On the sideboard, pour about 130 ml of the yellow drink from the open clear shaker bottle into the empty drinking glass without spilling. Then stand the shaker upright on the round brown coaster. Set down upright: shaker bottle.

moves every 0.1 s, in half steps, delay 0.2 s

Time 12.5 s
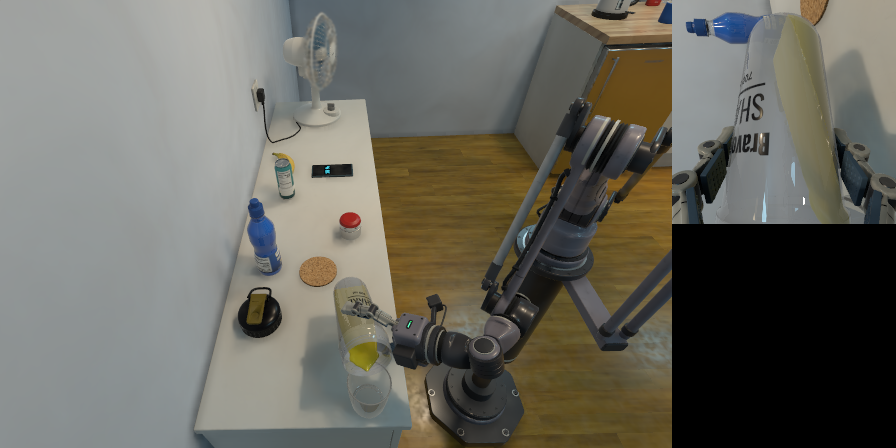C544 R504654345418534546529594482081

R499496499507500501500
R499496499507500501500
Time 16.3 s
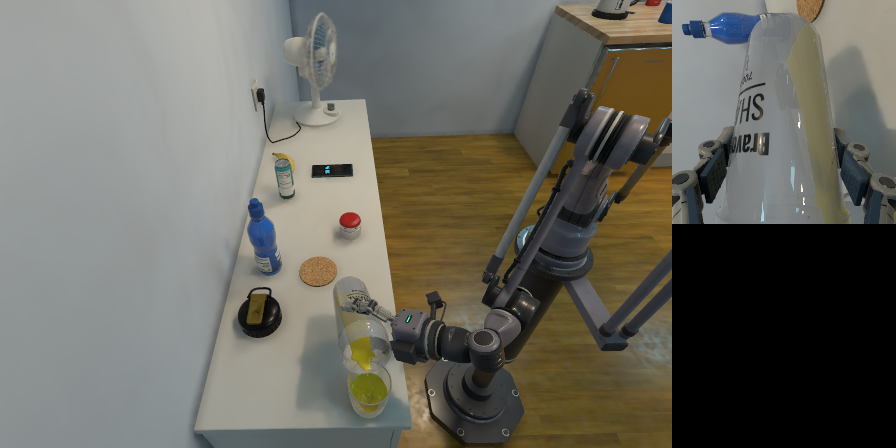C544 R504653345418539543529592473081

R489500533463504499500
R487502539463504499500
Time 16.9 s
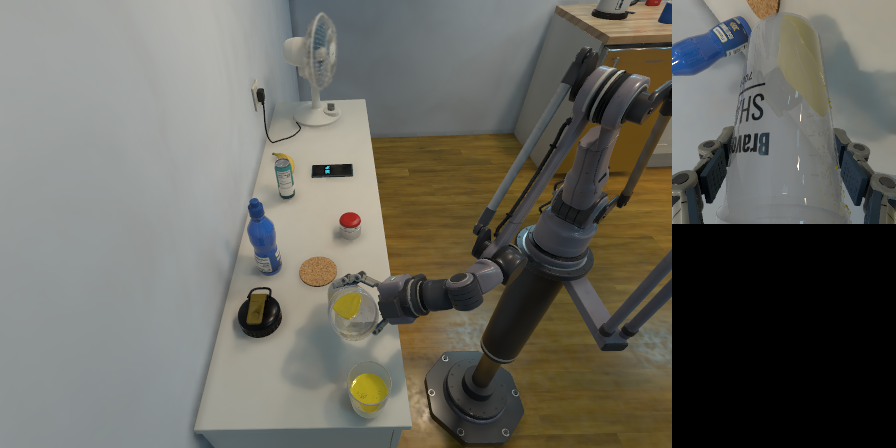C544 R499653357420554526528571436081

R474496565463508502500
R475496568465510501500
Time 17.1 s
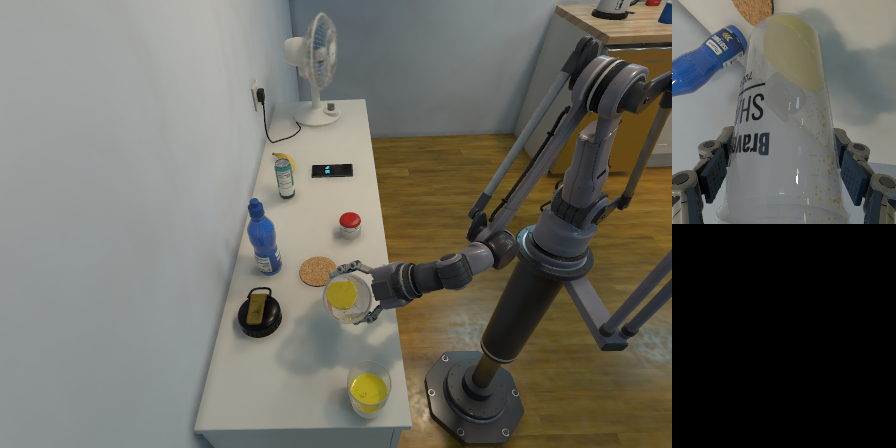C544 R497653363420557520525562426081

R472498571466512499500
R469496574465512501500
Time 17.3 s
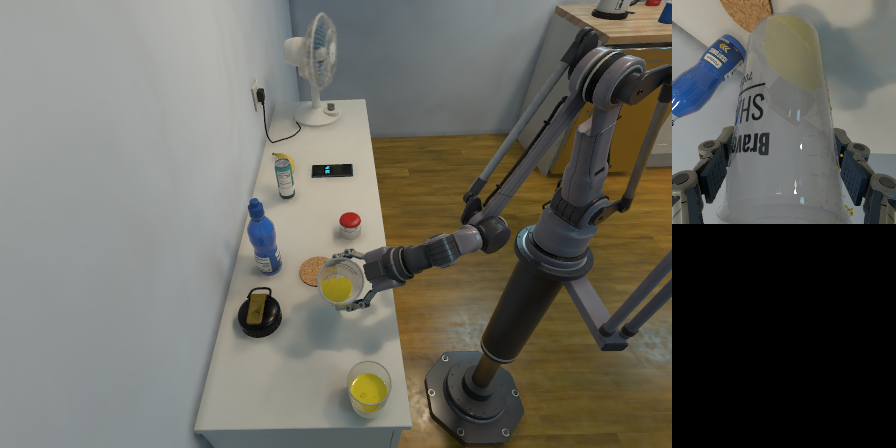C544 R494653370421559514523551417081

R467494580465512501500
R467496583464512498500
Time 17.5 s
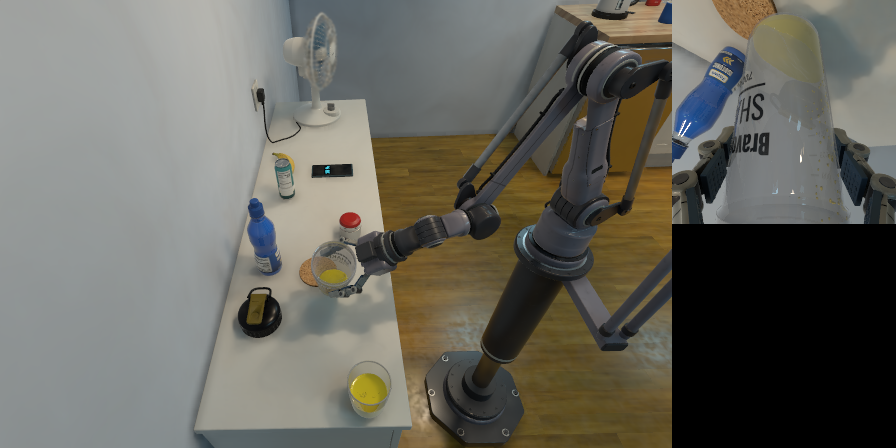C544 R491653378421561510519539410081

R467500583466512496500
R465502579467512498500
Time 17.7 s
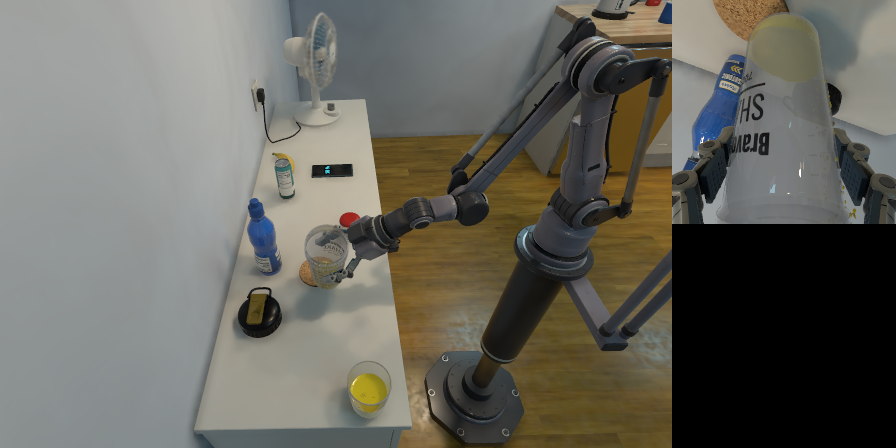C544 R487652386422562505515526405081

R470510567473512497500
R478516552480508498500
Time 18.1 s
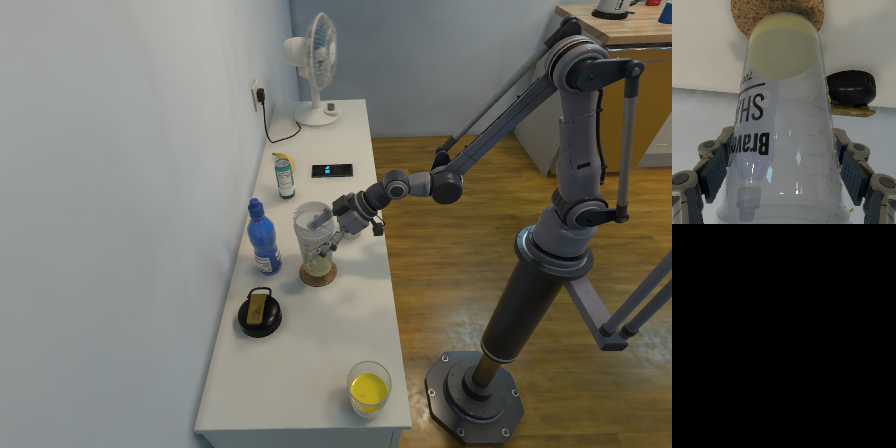C544 R481654402423564497507504400081

R500510503
R500504500
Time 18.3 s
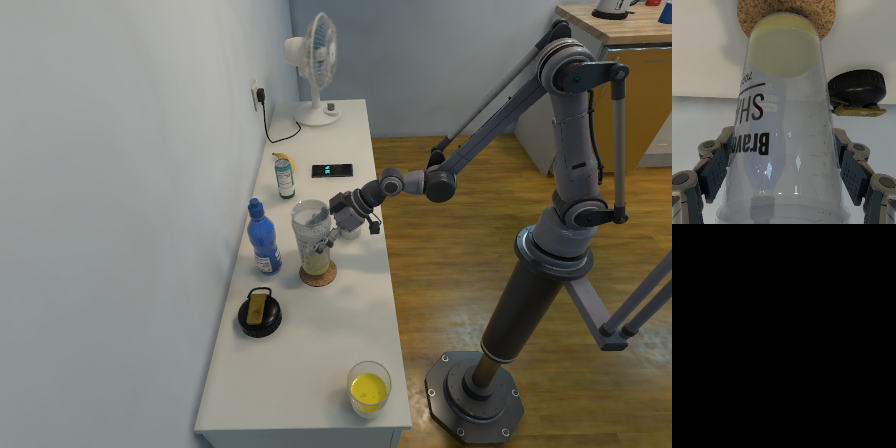C544 R479656405424564495507500400081

hold
hold
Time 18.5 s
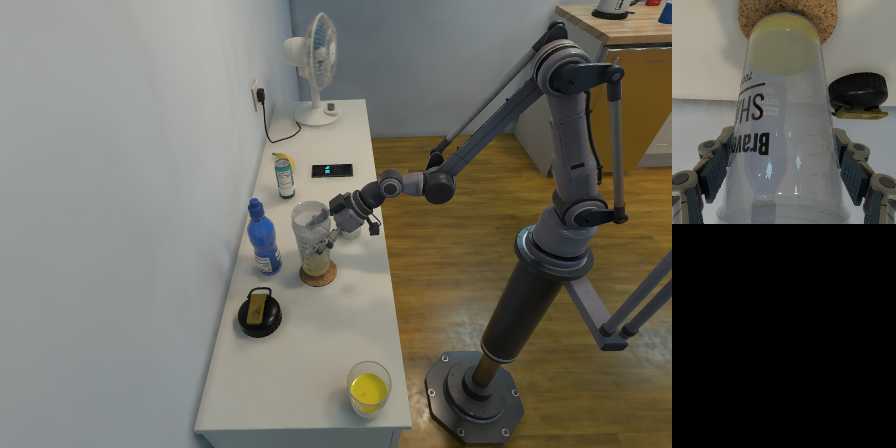C544 R479657405424564495506500400081

hold
hold
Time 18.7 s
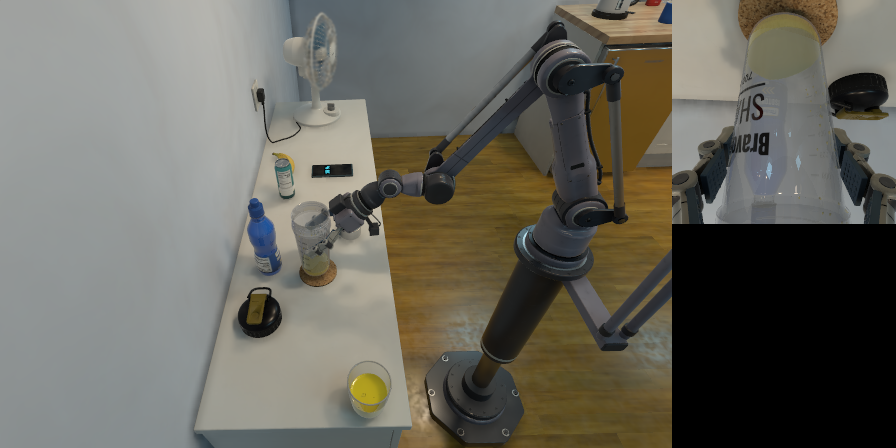C544 R479657405424564495506500400081

hold
hold
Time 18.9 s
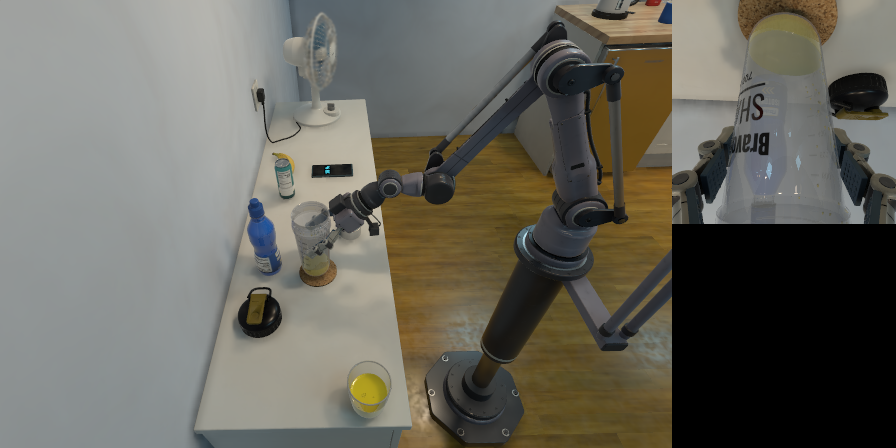C544 R479657405424564495506500400081

hold
hold
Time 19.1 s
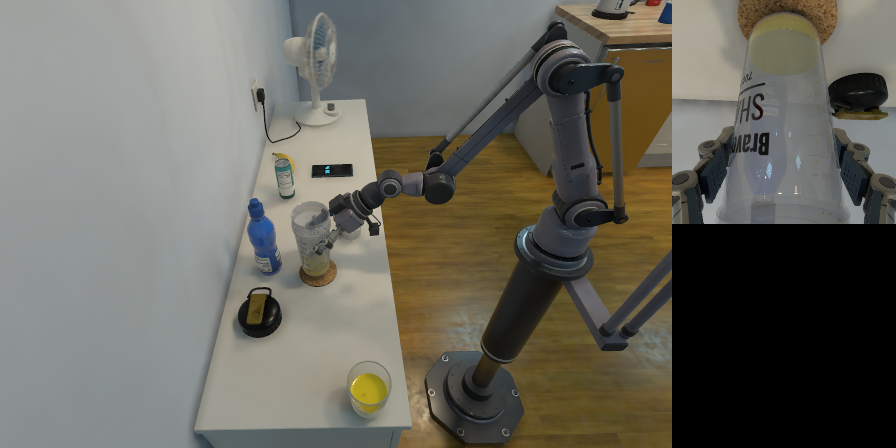C544 R479657405424564495506500400081

hold
hold
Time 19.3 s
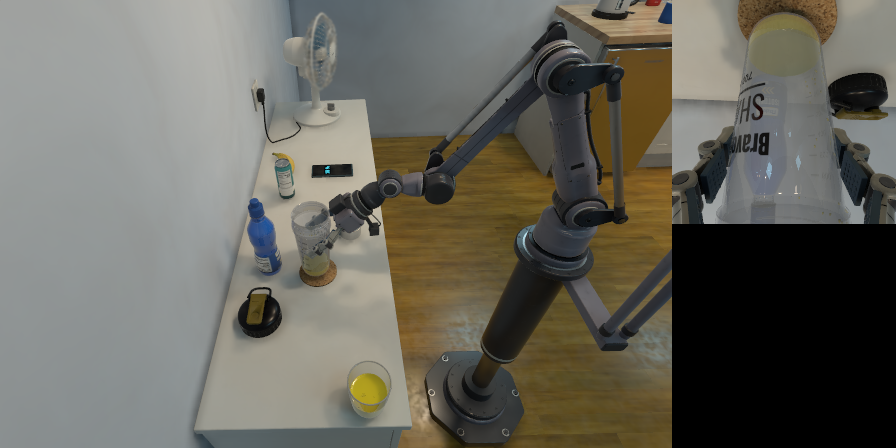C544 R479657405424564495506500400081

hold
hold
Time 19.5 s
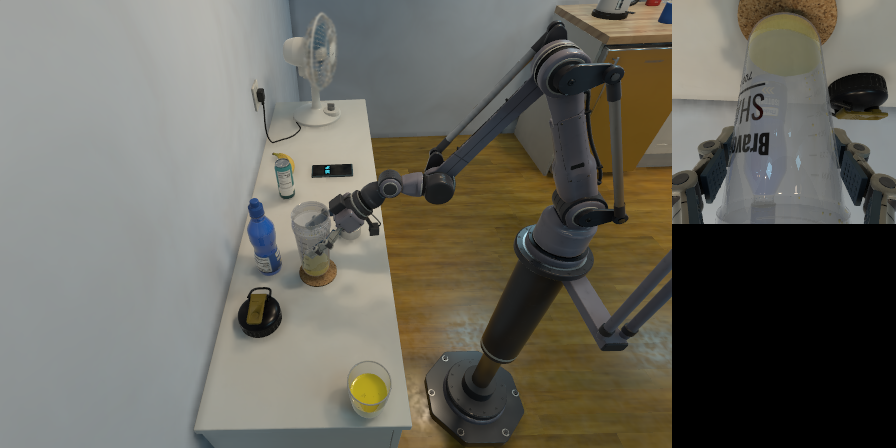C544 R479657405424564495506500400081

hold
hold
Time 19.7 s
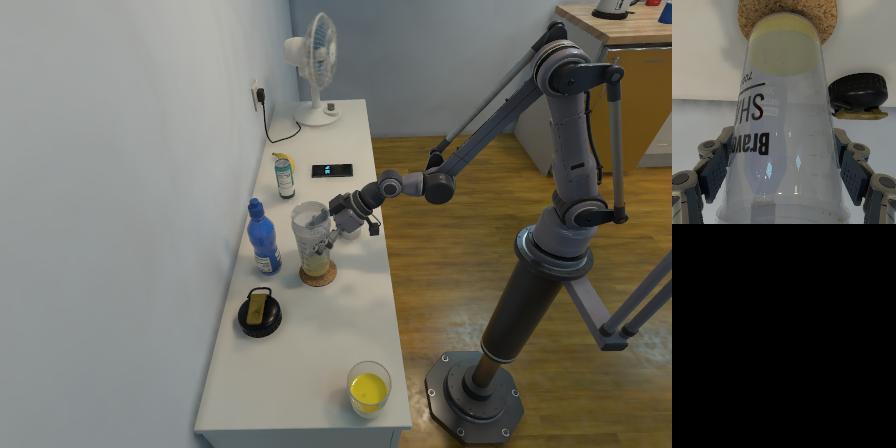C544 R479657405424564495506500400081

hold
R503502500
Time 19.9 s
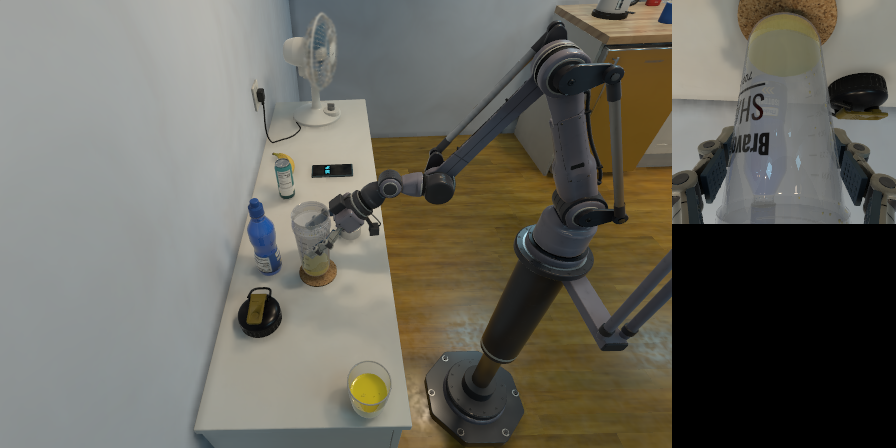C544 R479657405424564495506500400081

R503506500
R503508500
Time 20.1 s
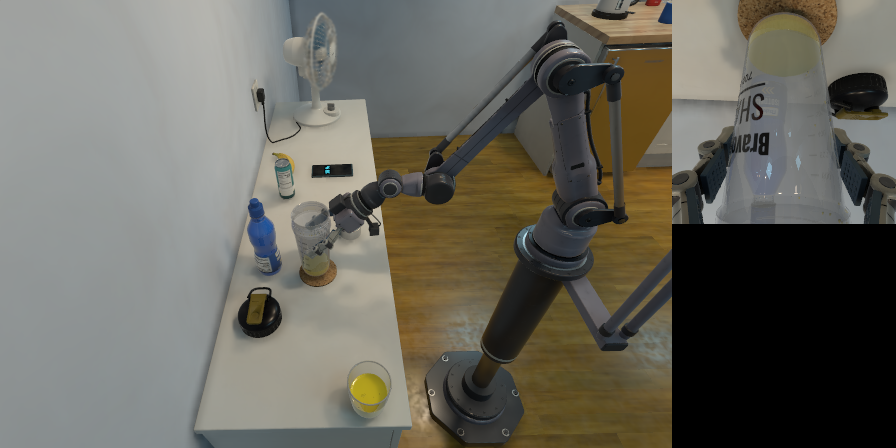C544 R479657405424564495506500400081

R504510498
R504510498
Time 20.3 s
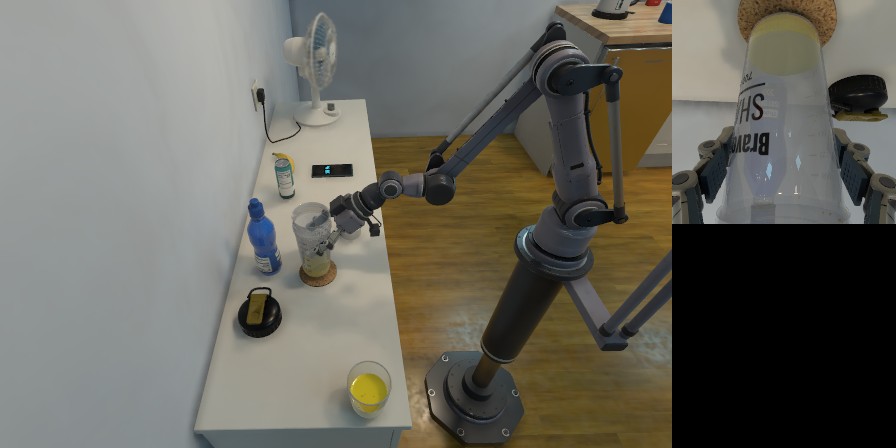C544 R480658405424564495506500400081

R501510499
R500508500
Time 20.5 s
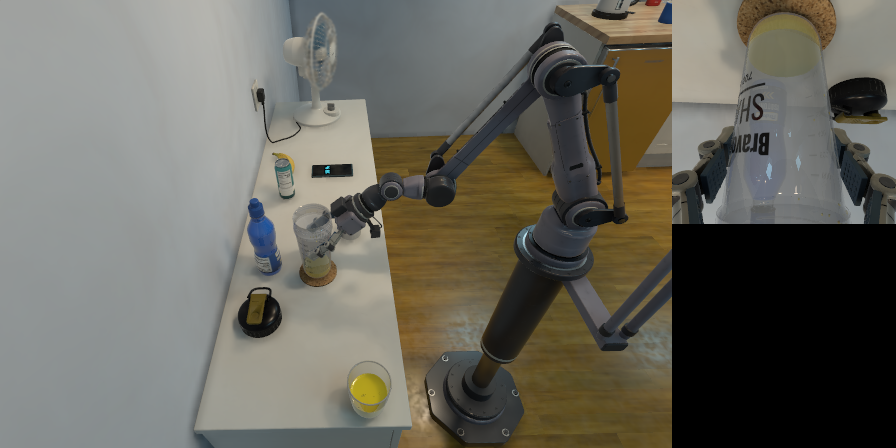C544 R480659404424564495506500400081

R500508500
R500500500
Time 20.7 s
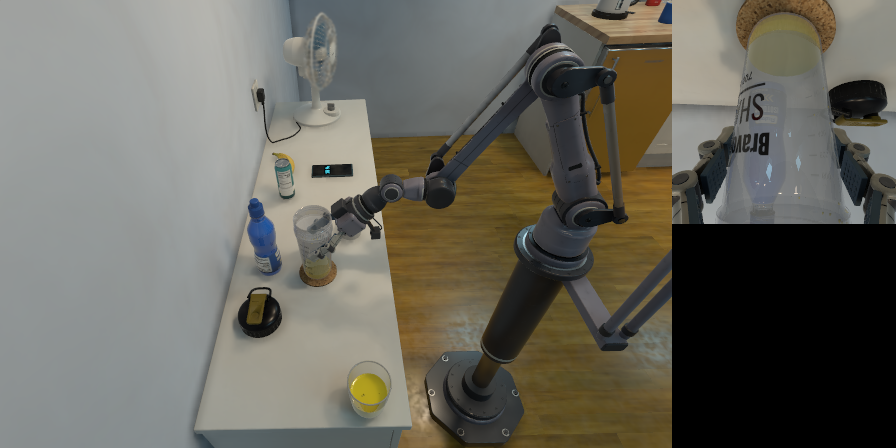C544 R480660404423564495506500400081

hold
R500500500
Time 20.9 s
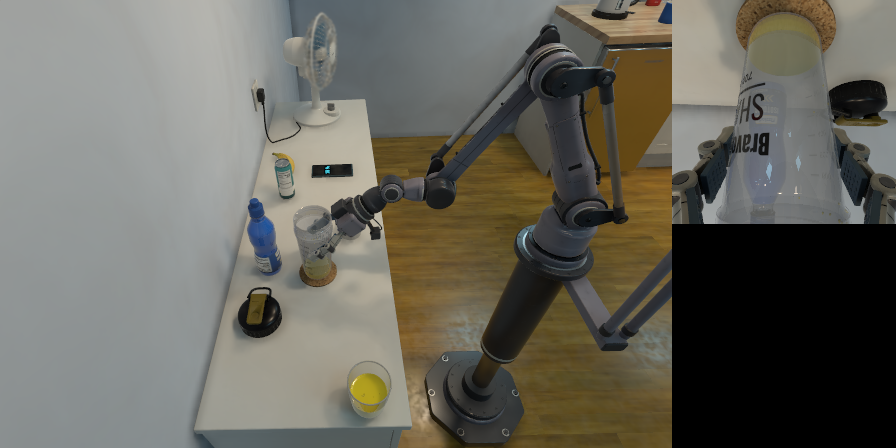C544 R480660404423564495506500400081

hold
hold
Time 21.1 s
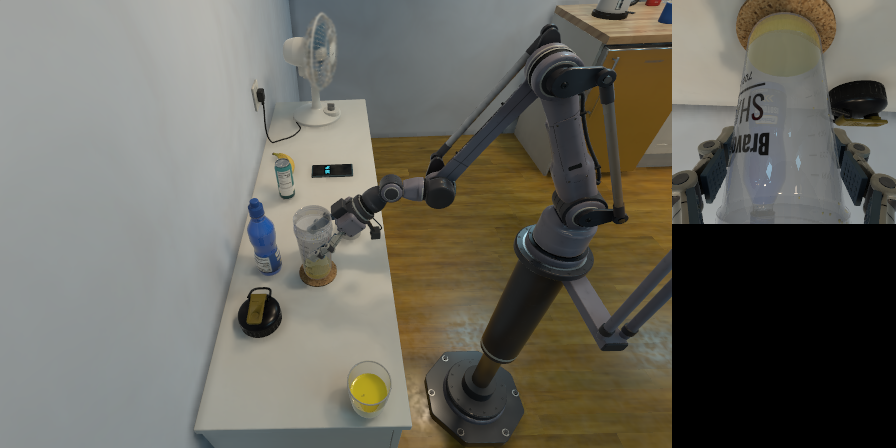C544 R480660404424564495506500400081

hold
R500500500500500500525
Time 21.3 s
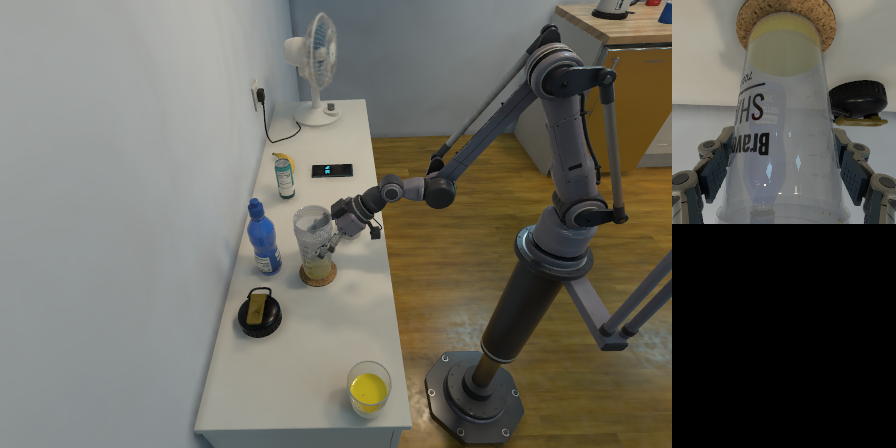C544 R480660404424564495506500400081

hold
hold
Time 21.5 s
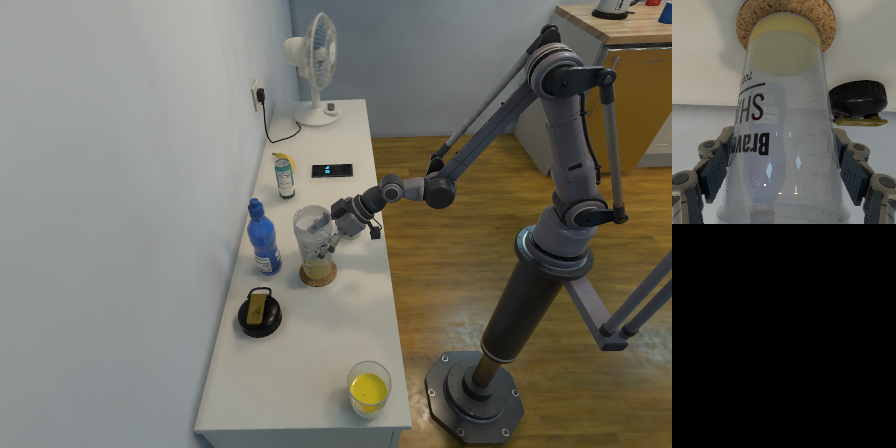C544 R480660404424564495506500400081

hold
R503498500
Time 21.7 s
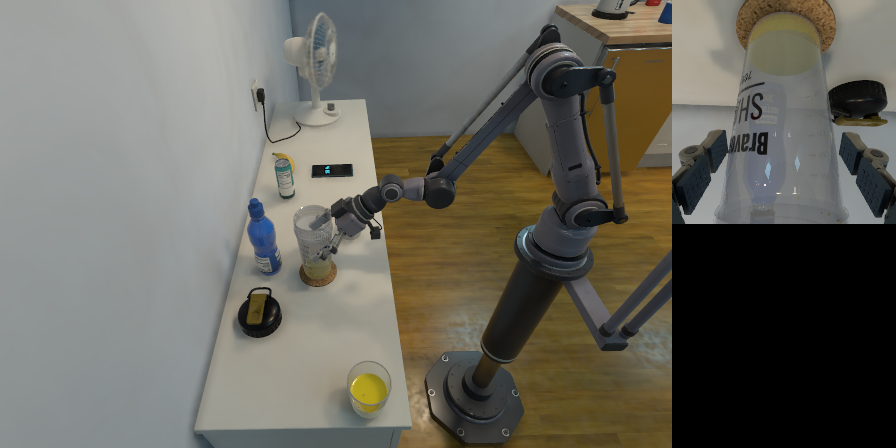C544 R480660404424564495506500400105

R513492501
R526480501
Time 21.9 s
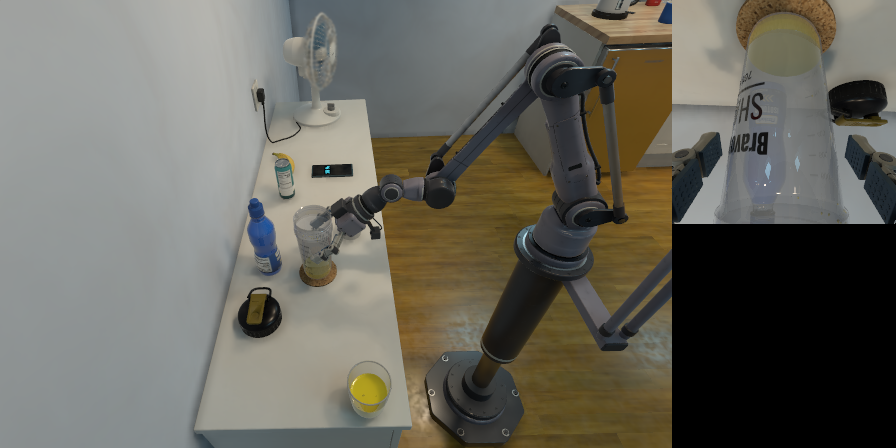C544 R480660404424564495506500400106

R543464503
R557450505
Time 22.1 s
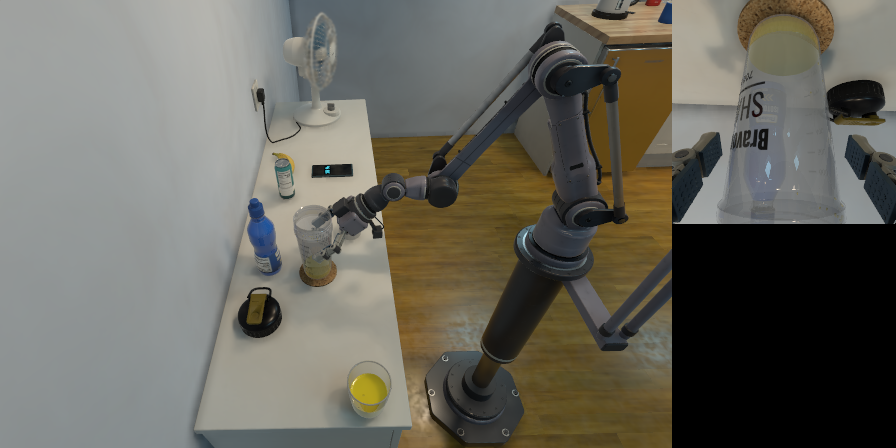C544 R482659405424564495506500400106

R564438506500500497500
R563434505499500492500
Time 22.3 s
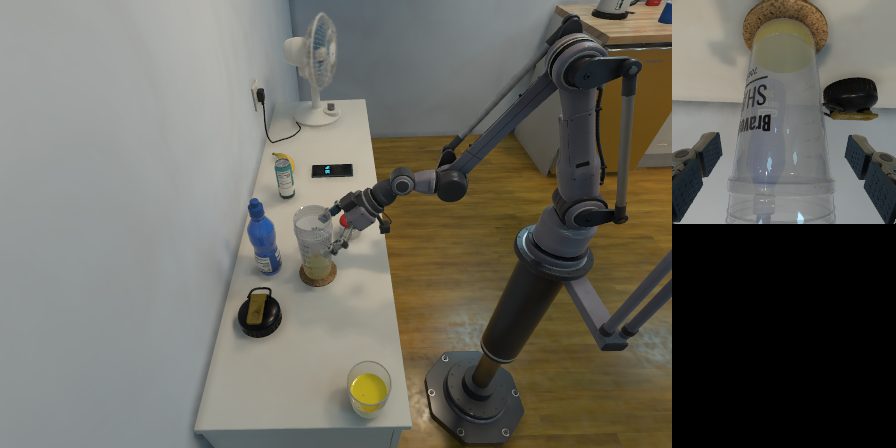C544 R487654405424564495506500400106

R558434503500500484500
R550436504502500480500
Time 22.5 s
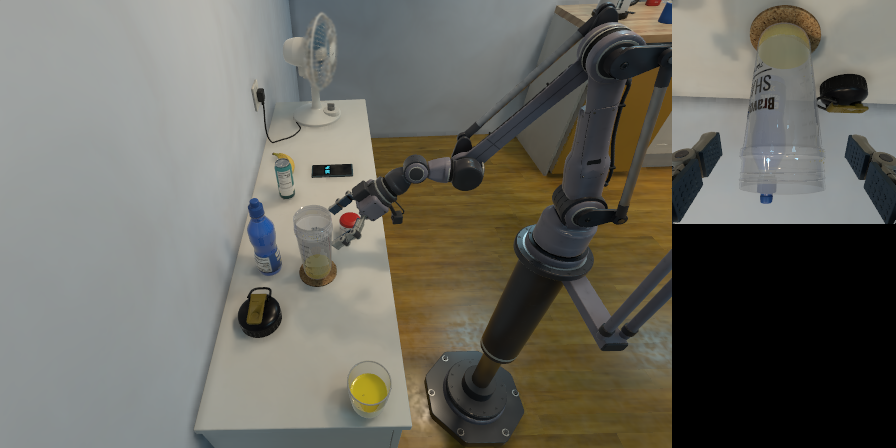C544 R494647405425566495506500400106

R540442503502500483500
R531450501501500487500
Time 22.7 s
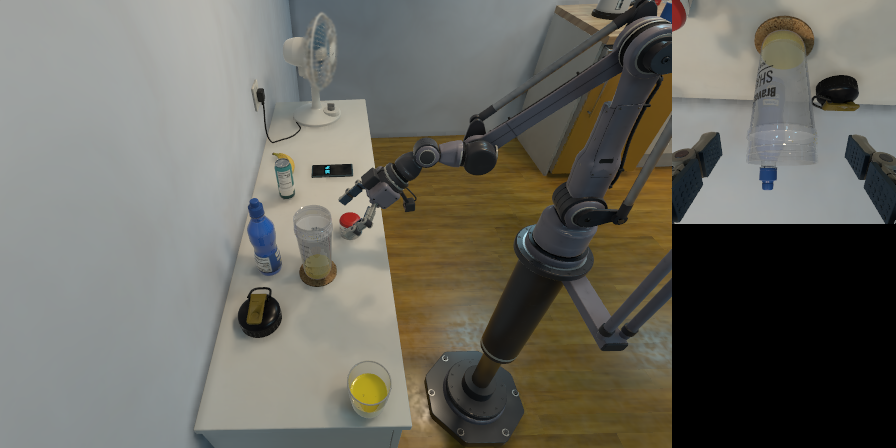C544 R501640406430571495506500400106

R520464502501500493500
R511478502500500497500
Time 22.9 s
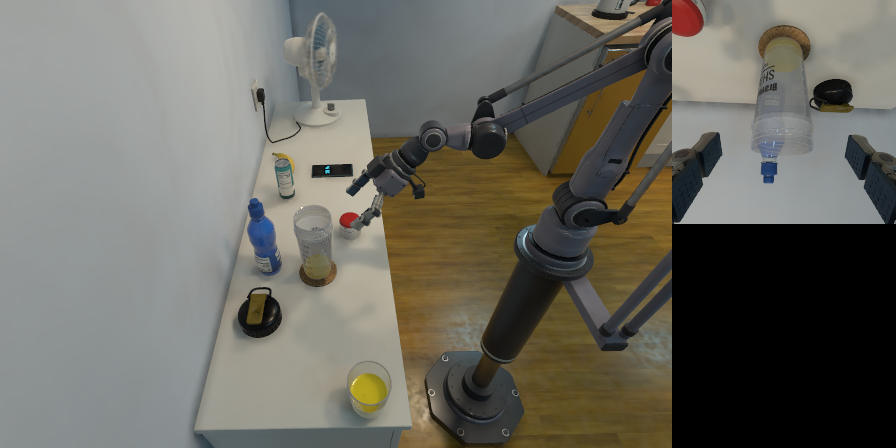C544 R505634406434575496507500400106

hold
hold
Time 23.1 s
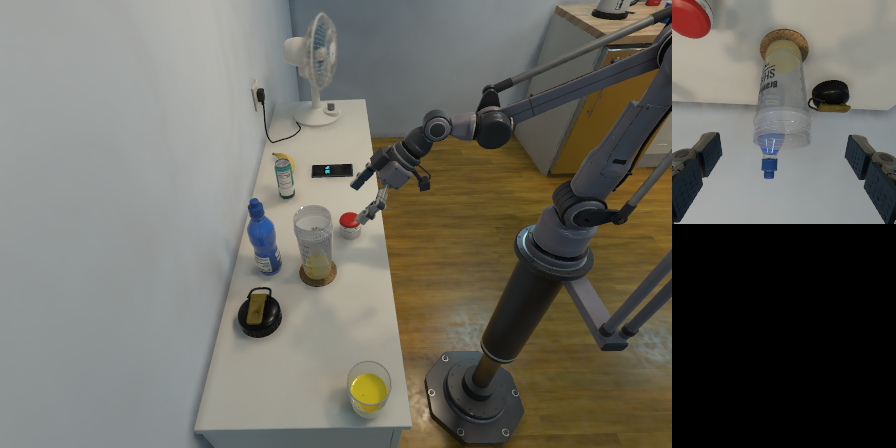C544 R507631406436577496506500400106

hold
hold
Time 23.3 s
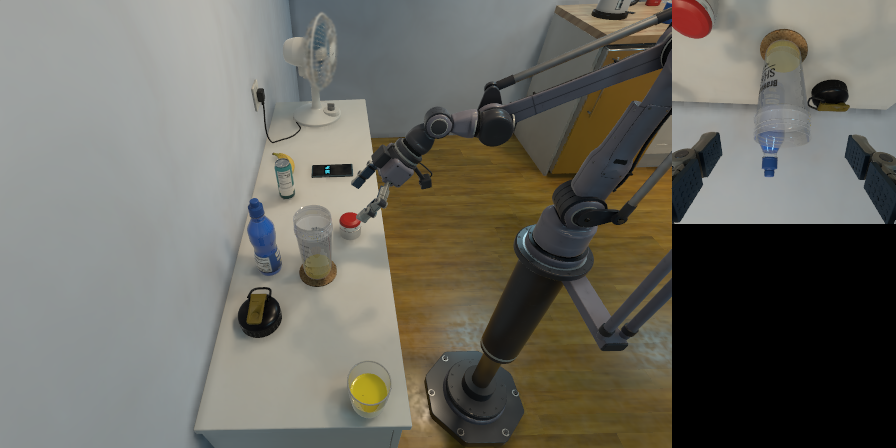C544 R507630406436577496507500400106

hold
hold
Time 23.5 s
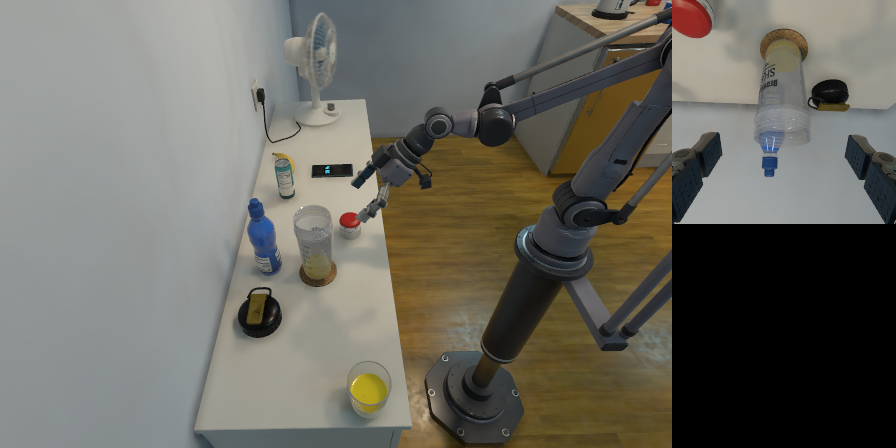C544 R507630406436577496506500400106

hold
hold
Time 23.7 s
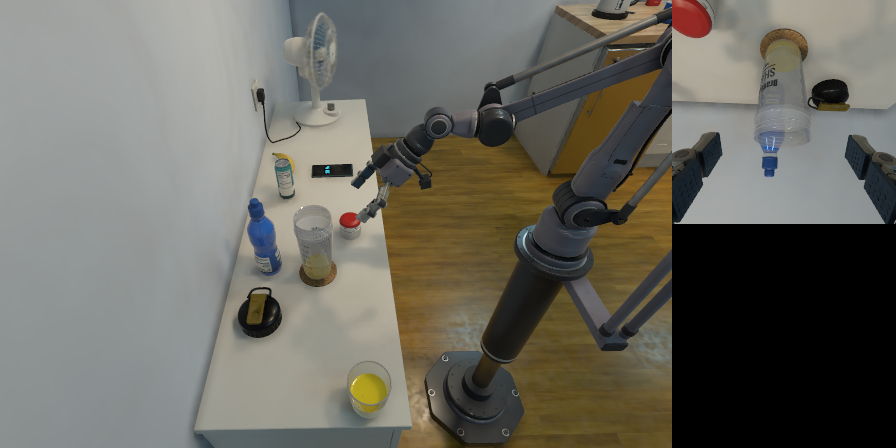C544 R507630406436576496506500400106

hold
hold
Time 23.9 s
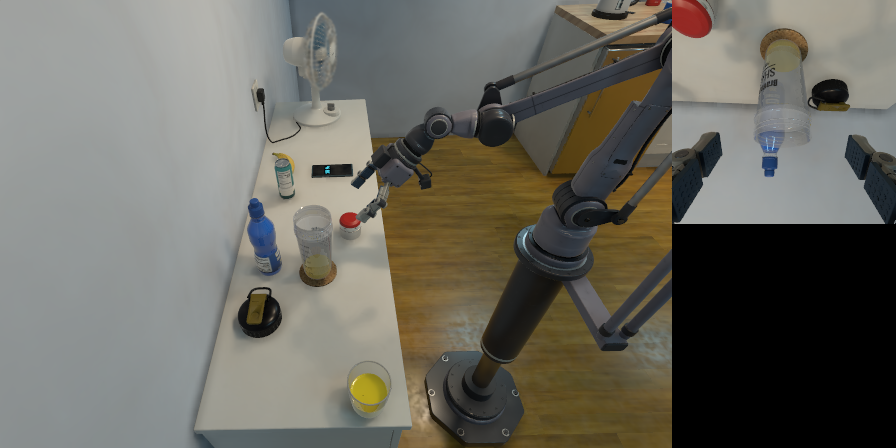C544 R507630406436576496506500400106

hold
hold
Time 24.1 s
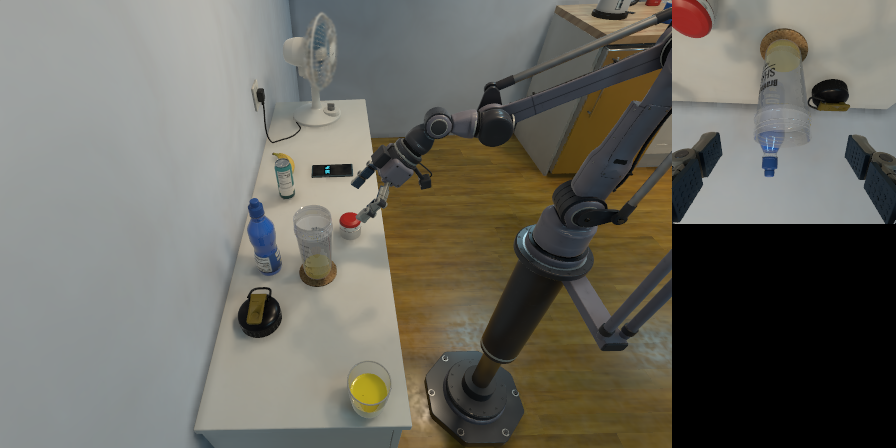C544 R507630406436576496506500400106

hold
hold
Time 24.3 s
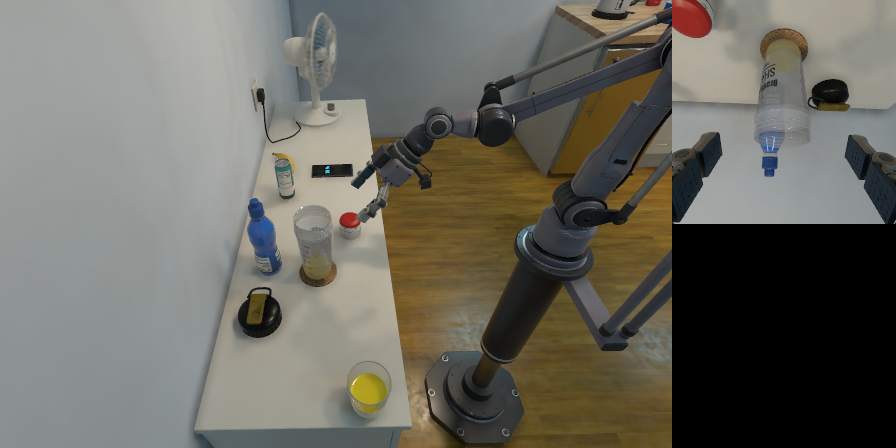C544 R507630406436576496506500400106

hold
hold
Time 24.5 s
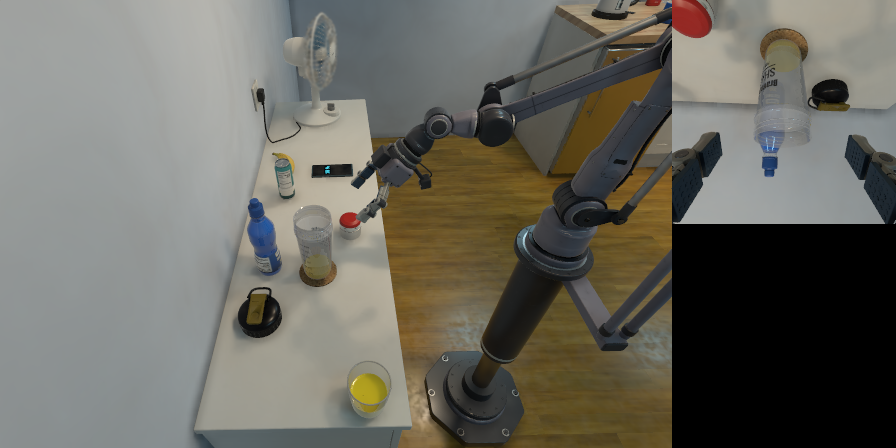C544 R507630406436576496506500400106

hold
hold
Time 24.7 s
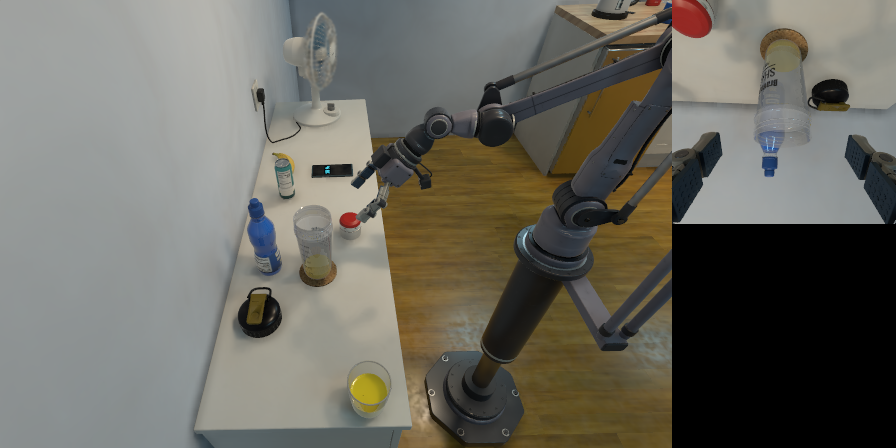C544 R507630406436576496506500400106

done
